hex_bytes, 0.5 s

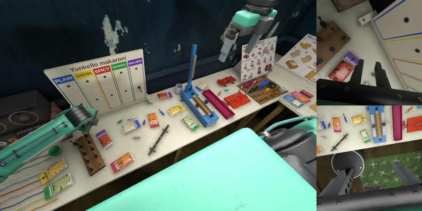R 267 226 415, 0 100 0, 90 0 44, 110. L -348 601 376, -22 87 45, 29 -38 88, 26. Base. Camera 746, 1 78 63, 100 -1 0

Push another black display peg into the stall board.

800800800800800800000A764EB8C6B02619515C2E800800800
